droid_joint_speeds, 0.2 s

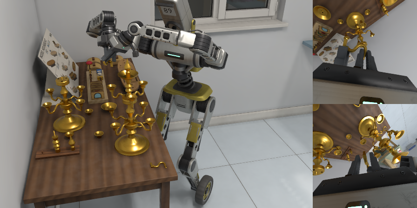R joints 123 60 -84 113 -70 84 -126, 415 -183 1159, 41 34 -85, -15 94 30, 28. L joints 123 5 -92 77 -68 53 157, 465 -172 1185, 33 -64 -70, 90 -1 43, 9. Torso joints 363. Base. Camera 1546 768 1743, -74 -45 -50, -52 85 -1

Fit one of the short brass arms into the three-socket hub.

[0.00, 0.00, 0.00, 0.01, 0.00, -0.01, 0.00, 0.75, 0.00, 0.00, 0.00, 0.00, 0.00, 0.00, 0.00, 1.00, 0.000, 0.000, 0.000, 0.00]
